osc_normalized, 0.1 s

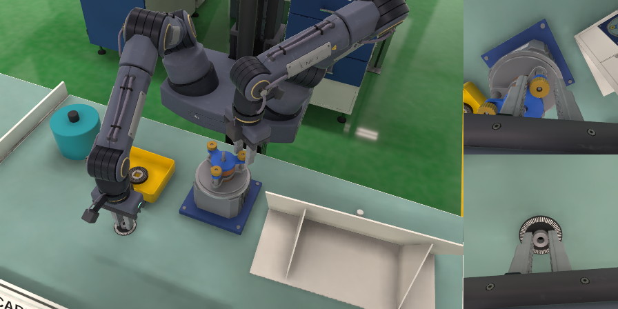R 611 -80 17, -1 0 -100, 1 -100 0, 18. L 419 154 176, 0 0 -100, 55 83 0, 34. Base. Camera 1066 334 916, -64 -21 -74, -36 93 4

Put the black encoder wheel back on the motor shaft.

[0.002, -0.003, 0.026, 0.000, 0.000, 0.000, 1.00, 0.001, 0.001, 0.039, 0.000, 0.000, 0.000, 0.39, 0.000, 0.000, 0.000]
